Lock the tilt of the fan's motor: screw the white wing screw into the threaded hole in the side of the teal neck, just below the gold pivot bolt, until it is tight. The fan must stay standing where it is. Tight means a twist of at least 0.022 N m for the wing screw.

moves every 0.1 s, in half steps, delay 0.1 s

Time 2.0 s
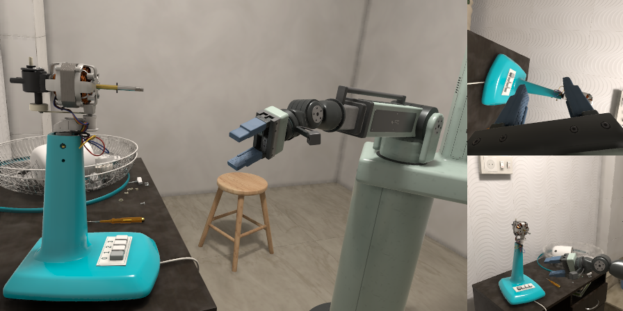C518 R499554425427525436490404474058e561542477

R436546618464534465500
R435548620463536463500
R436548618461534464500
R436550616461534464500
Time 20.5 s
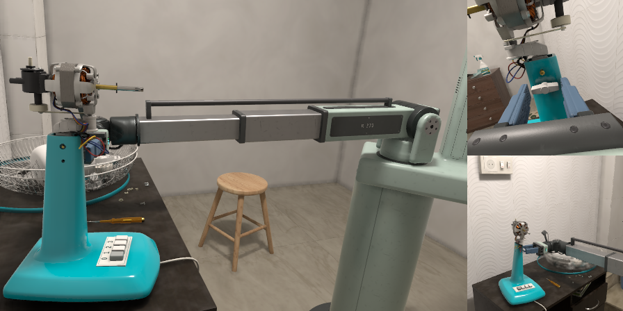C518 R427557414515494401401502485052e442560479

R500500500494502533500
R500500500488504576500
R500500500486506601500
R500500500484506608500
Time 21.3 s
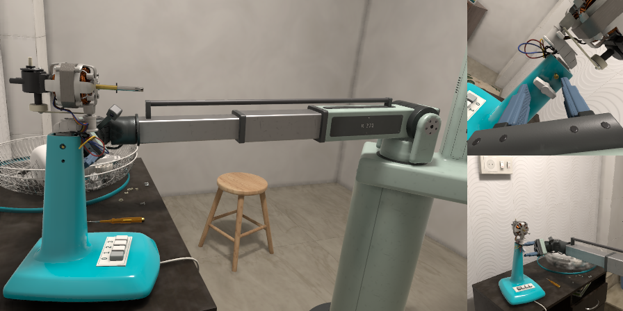C518 R427557414515494401468405501052e442560479

R500502500484506613500
R500500500483506611500
R500500500483506611500
R500500500483506609500
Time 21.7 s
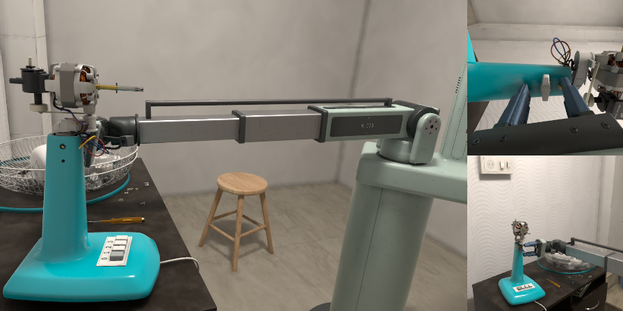C518 R427558414515494401538408512052e442560479

R500500500483506609500
R500500500483508611500
R501500502484508613500
R500500500487506594500
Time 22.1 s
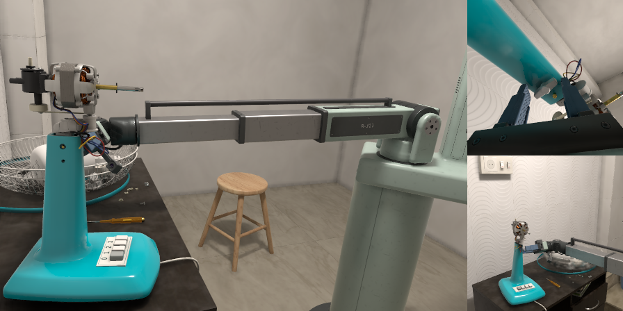C518 R427558414515494401596475516052e442560479

R500500500492502553500
hold
hold
hold
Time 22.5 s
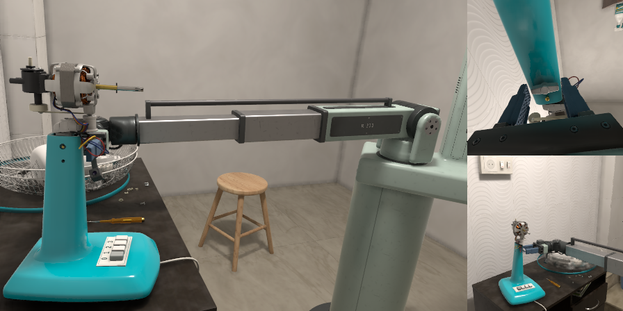C518 R427558414515494401599499516052e442560479

hold
R500500500500502500487
hold
R500500500500500500500
hold
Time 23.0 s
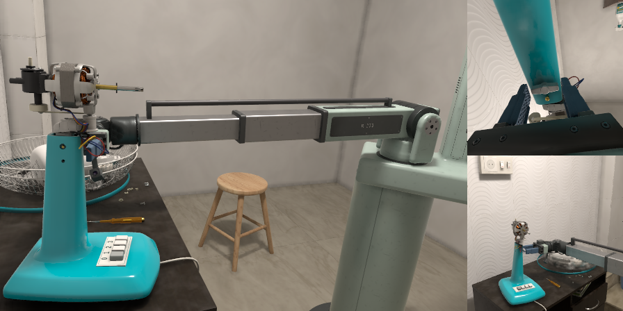C518 R427558414515494401599499515047e442560479

hold
hold
R500500500502498484500
R500500500508496442494
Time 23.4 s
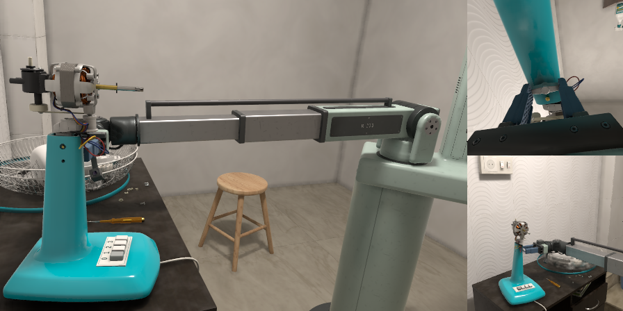C518 R427558414515494401599498515043e442560479

R500500500515494405500
R500500500517494391500
R500500500517494389500
R500500500517494389500
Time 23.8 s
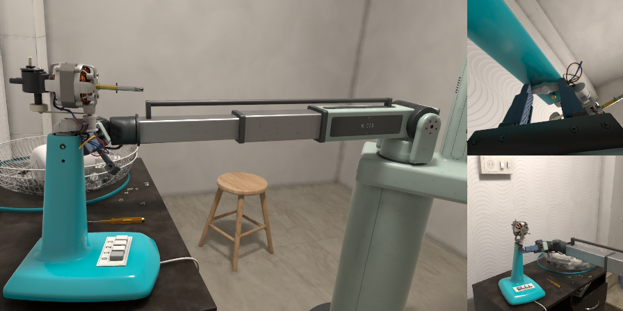C518 R427558414515494401576436515043e442560479

R500500500517494389500
R500500500516494387500
R500500500518494386500
R500500500518492388500
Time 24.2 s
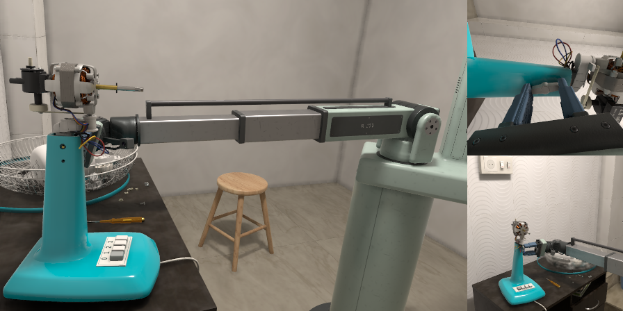C518 R427557414515494401505400507043e442560479

R500500500517492391500
R500500500517494389500
R500500500518494386500
R500502500518492388500
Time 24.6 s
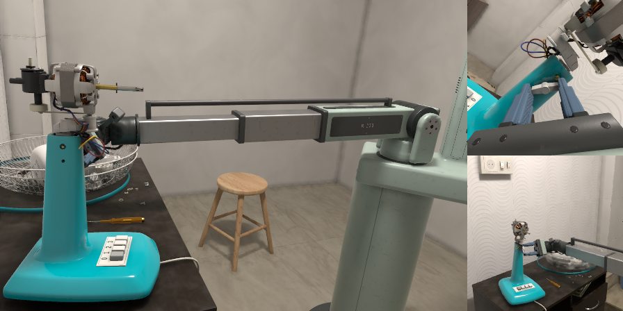C518 R427557414515494401424435493043e442560479

R500502500517492391500
R500502500516494394500
R500502500511496428500
R500502500506498472500
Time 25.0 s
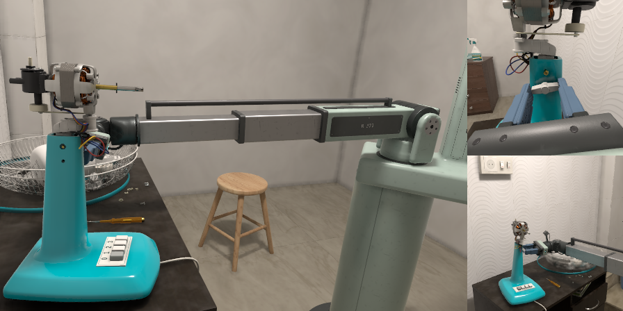C518 R427557414515494401401499485043e442560479

hold
hold
R500502500500500500510
R500502500500500500509
hold
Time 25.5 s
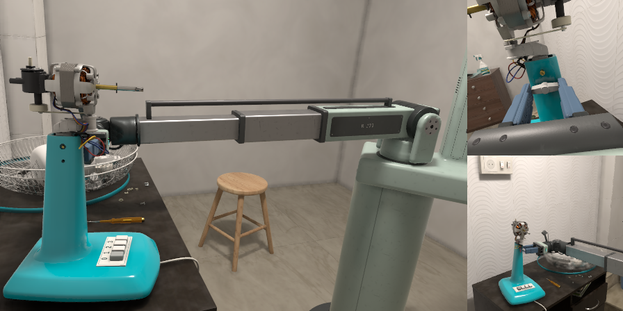C518 R427557414515493401401502485043e442560479

hold
hold
hold
R500500500500500506500
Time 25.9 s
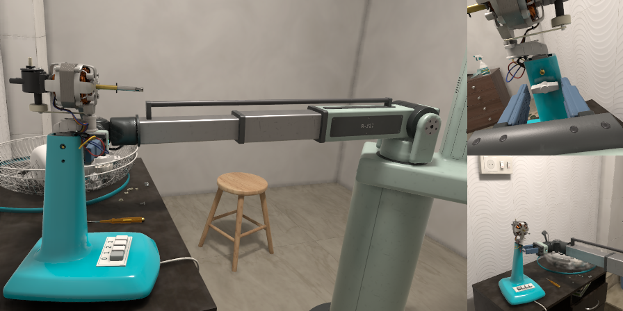C518 R427558414515494401401501485052e442560479

R500498500495502541500
R500498500489504583500
R500500500483506605500
R500500500482506612500
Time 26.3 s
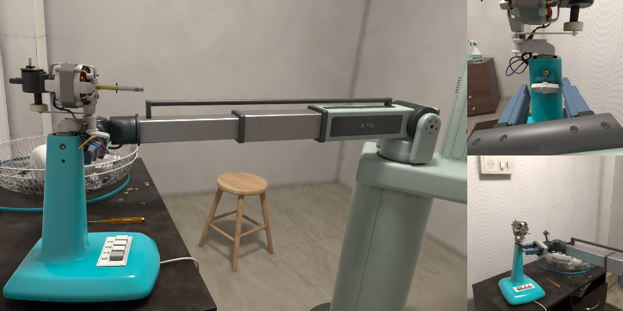C518 R427557414515494401412453489052e442560479

R500500500483506609500
R500500500484506613500
R500500500483508611500
R500500500482508614500
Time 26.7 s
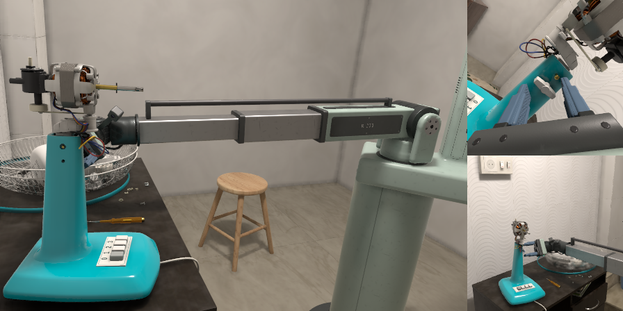C518 R427558414515494401463407500052e442560479

R500500500483506609500
R500500500484506608500
R500500500483506611500
R500500500483506609500
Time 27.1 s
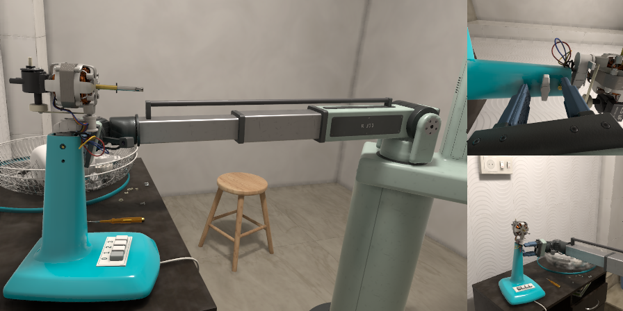C518 R427557414515494401550414513052e442560479

R500500500483506611500
R500500500484508608500
R500500500484508613500
R500500500487506588500
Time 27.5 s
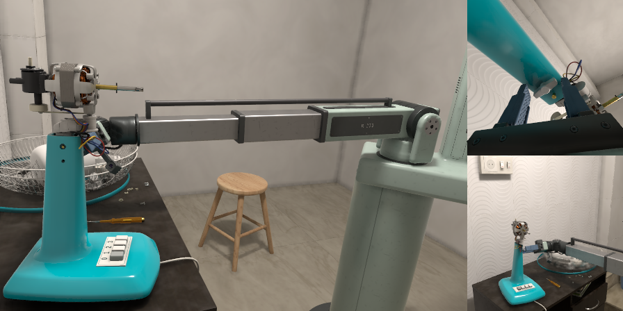C518 R427558414515494401594469516052e442560479

R500500500492502544500
R500500500498500512500
hold
hold
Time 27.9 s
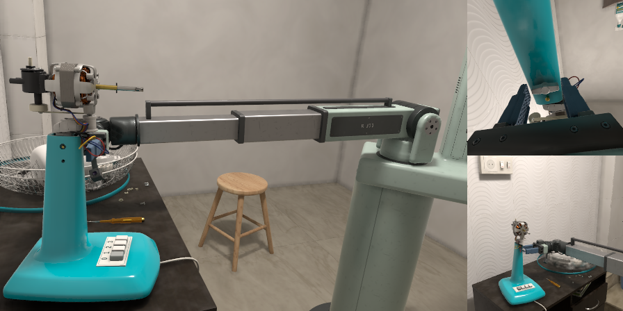C518 R427557414515494401599499515052e442560479

hold
R500500500500500500487
hold
hold
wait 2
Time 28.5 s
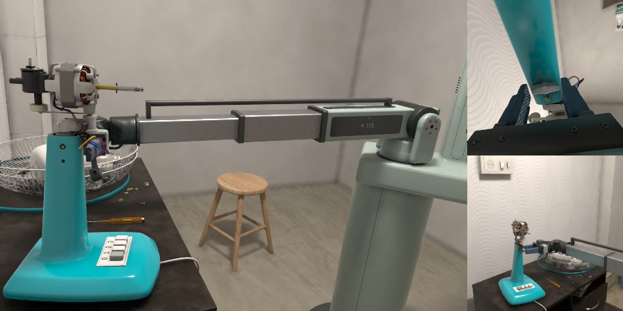C518 R427557414515494401599499515044e442560479

hold
R500500500503498475500
R500500500511496433494
R500500500515494401500
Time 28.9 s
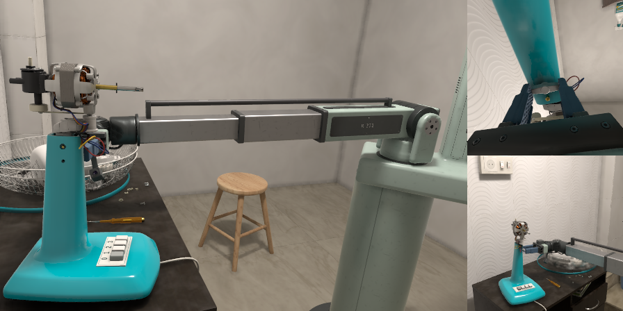C518 R427557414515494401598486516043e442560479

R500500500517494389500
R500500500517494389500
R500500500518494388500
R500500500517494389500
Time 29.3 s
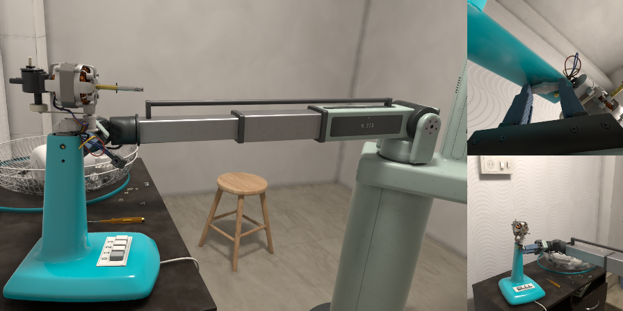C518 R427557414515494401558420514043e442560478

R500500500516494387500
R501500502517494389500
R500500500517494391500
R500500500517494391500
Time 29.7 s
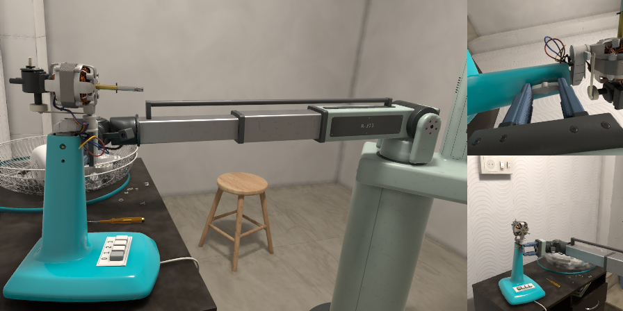C518 R427557414515494401471404502043e442560479

R500500500518492388500
R501500502517492389500
R501500502517494391500
R501500502518492388500
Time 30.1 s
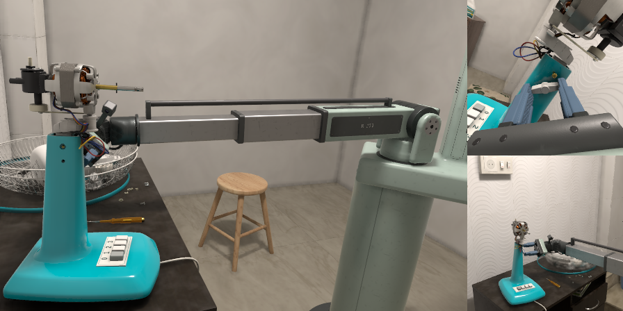C518 R427557414515494401411455490043e442560479

R500500500515494401500
R500500500509496438500
R500500500504498479500
hold
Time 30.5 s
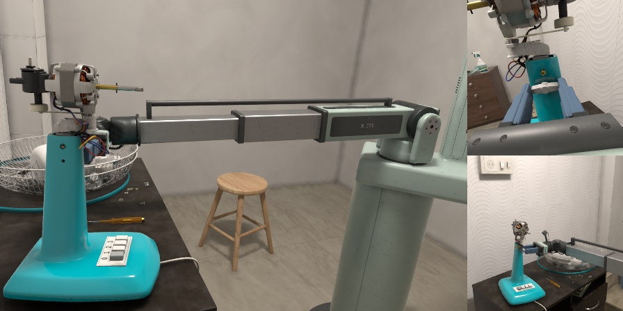C518 R427557414515494401401501485043e442560479

hold
R501500502500500500510
R501500502500500500509
hold
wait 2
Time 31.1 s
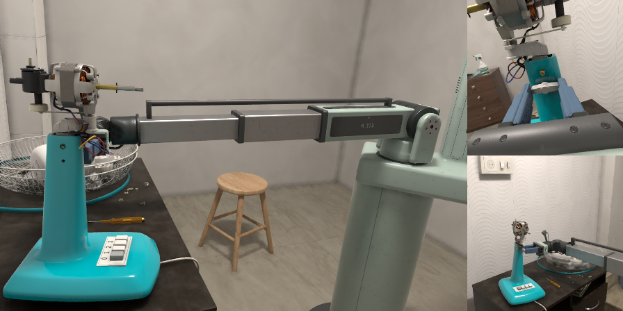C518 R427557414515494401401502485052e442560479

hold
R499500498498500510500
R499500498492502549500
R500500500487504588500
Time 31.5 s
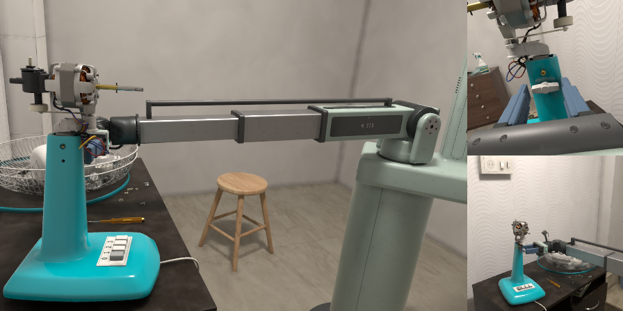C518 R427557414515494401402487486052e442560479

R501500502484506606500
R500500500483508611500
R500500500483508611500
R500500500484506613500
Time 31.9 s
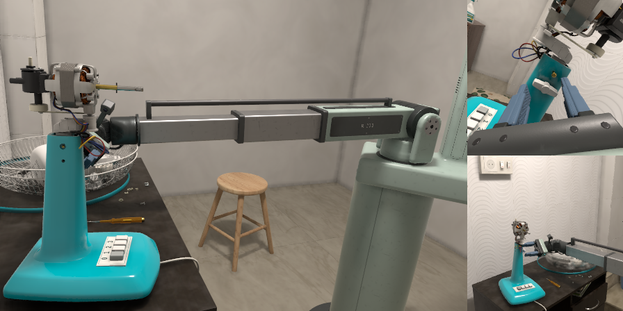C518 R427557414515494401448415497052e442560479

R500500500483506611500
R500500500482506612500
R500500500483506611500
R500500500484506613500
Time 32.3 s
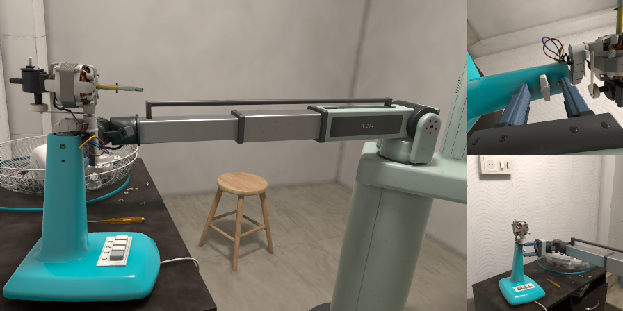C518 R427558414515494401516402508052e442560479

R500500500483508611500
R500500500483508611500
R500500500483506611500
R500500500483506611500
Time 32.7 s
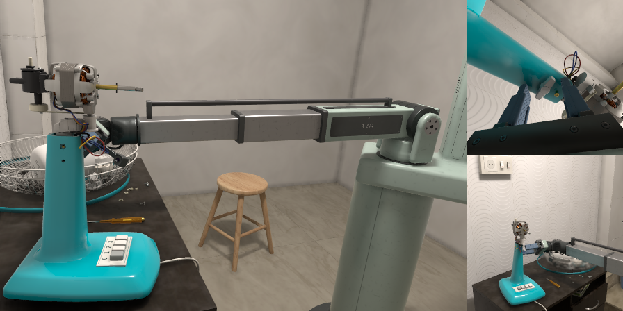C518 R427557414515494401582445516052e442560479

R498500501483506611500
R500500500488504581500
R500500500495502535500
R500500500499502507500
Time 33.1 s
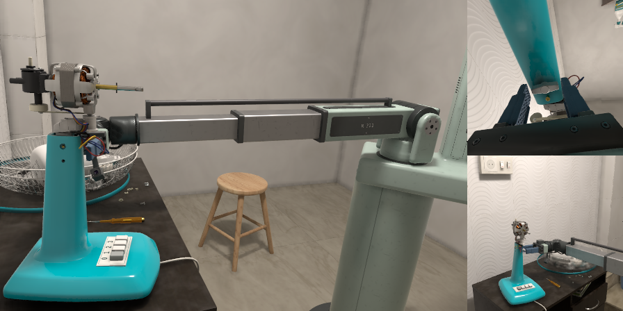C518 R427557414515494401599498515052e442560479

R500500500
hold
hold
R500500500500500500487
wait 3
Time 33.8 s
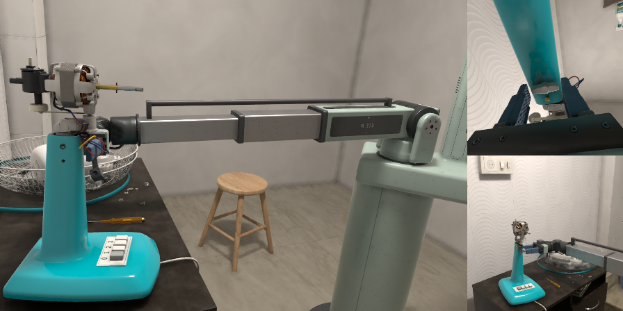C518 R427558414515494401599498515052e442560479

hold
hold
R500500500501498487500
R500500500508496447494
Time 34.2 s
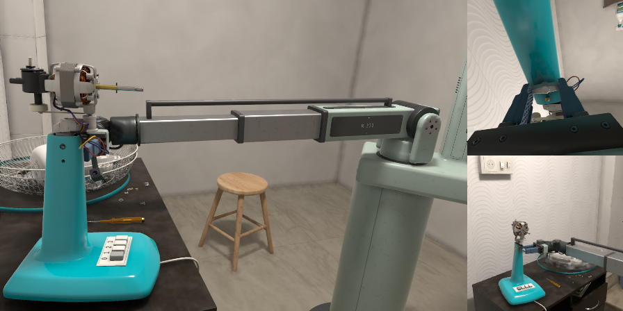C518 R427558414515494401599497515043e442560479

R500500500514494408500
R500500500516494394500
R500500500517492389500
R500500500516492387500
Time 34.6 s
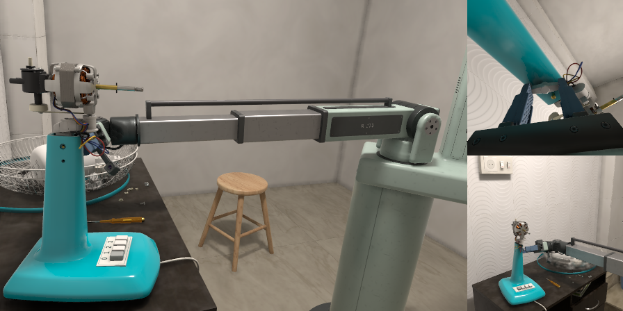C518 R427558414515494401569430515043e442560479

R500500500517494389500
R500500500518494388500
R500500500517494391500
R500500500516494392500
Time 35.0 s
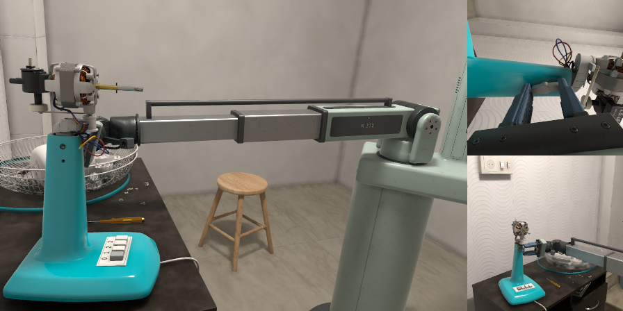C518 R427557414515494401497400505043e442560479

R501500502517494389500
R501500502517494389500
R500500500516492387500
R500500500517492391500
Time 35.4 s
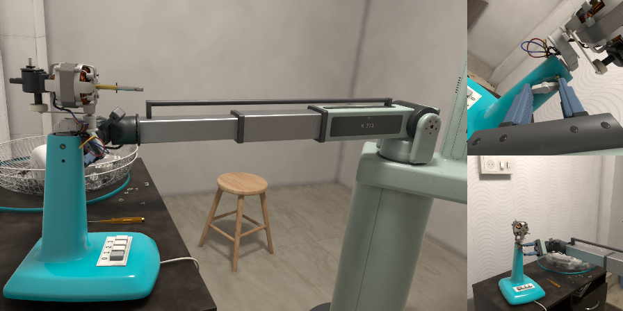C518 R427557414515494401433426494043e442560479

R500500500517494389500
R501500502517494391500
R500500500512494424500
R500500500506498467500
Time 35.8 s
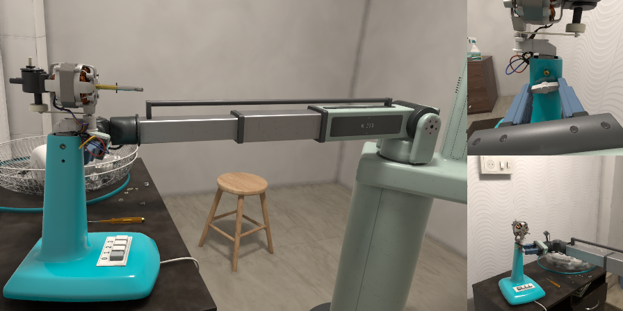C518 R427557414515494401401496485043e442560479

hold
hold
R501500502500500500510
R501500502500500500509
hold
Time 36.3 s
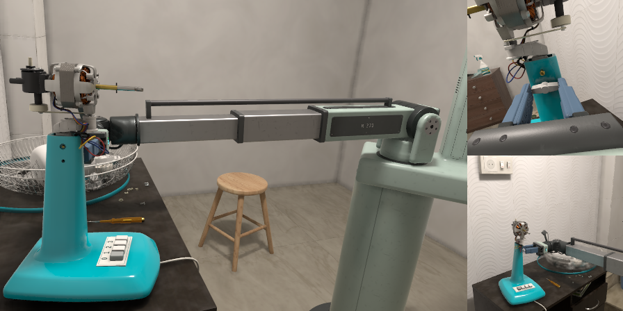C518 R427557414515494401401502485045e442560479

hold
R500500500500500504500
R499500498494502537500
R499500498487504579500
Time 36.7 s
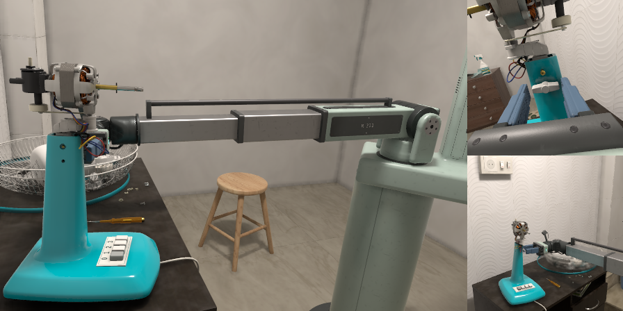C518 R427557414515494401401499485052e442560479

R500502500485506604500
R500500500483506611500
R500500500482506612500
R500500500483506609500
